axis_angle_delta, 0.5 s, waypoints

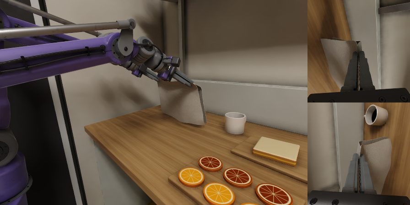R 553 466 207, 67 50 -55, -43 -33 -84, 3. L 407 657 208, 67 50 -54, 43 33 84, 3. Camera 505 -206 310, -14 96 -25, 99 13 -7

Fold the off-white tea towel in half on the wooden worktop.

right position: -6.1 -4.6 -6.5; rotation: -0.60 0.80 0.00 10.5; gripper: 0.5
left position: -6.1 -4.6 -6.5; rotation: -0.58 0.81 -0.01 10.7; gripper: 0.0
